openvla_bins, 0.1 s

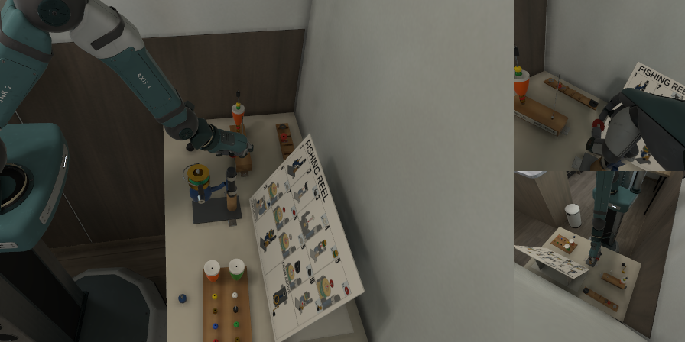R -66 -43 1081, -5 39 92, 100 -4 6, 8, tips 18 32 106, 18 64 108, 7 45 63. Base. Camera 973, 4 -63 -77

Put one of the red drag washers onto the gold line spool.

113 131 114 128 129 131 0 128 128 128 128 128 128 128 128 128 128 128 128
